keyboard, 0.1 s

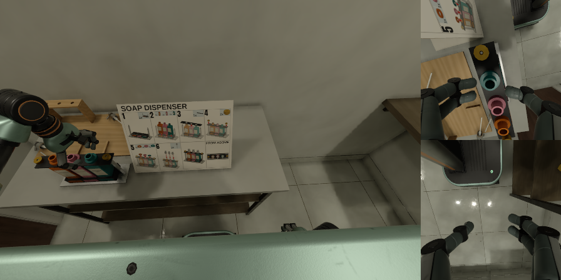R 299 727 21, 0 100 0, -5 0 100, 59, tips 0 -39 145, 12 38 146, -12 38 146. L -430 498 274, 0 100 2, -24 1 -97, 43, tips 0 30 129, 12 -29 130, -12 -30 131. Base. Camera 1476, 0 83 56, 100 0 0

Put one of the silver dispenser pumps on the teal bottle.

L> r4
